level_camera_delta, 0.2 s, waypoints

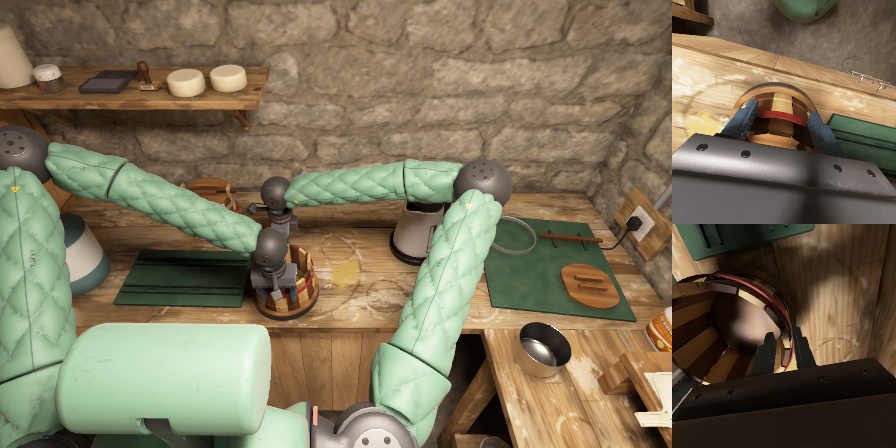R -156 835 761, -1 100 2, 0 -2 100, 24. L -157 852 589, 0 100 4, -100 0 0, 71. Base. Camera 1873, 0 70 71, 100 0 0

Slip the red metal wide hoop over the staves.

R499501495498499499498 L501499505502500499499 B500500500
